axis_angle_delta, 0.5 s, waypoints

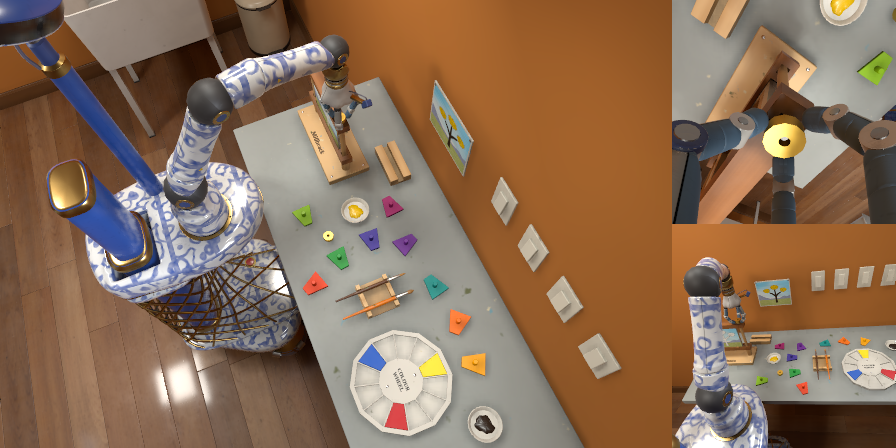R 515 56 1088, -1 -1 -100, -100 -9 1, 31, tips 0 -22 146, 21 12 147, -22 12 147. Base. Camera 268 -806 2285, 9 42 -90, 93 -36 -8

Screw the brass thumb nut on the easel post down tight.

position: 0.0 -0.1 0.0; rotation: 0.00 -0.03 -1.00 18.1; gripper: 1.1; thumb: 0.0 0.9 -0.4; index: -1.2 -0.7 -0.5; middle: 1.3 -0.7 -0.6
base: 0.0 0.0 0.0
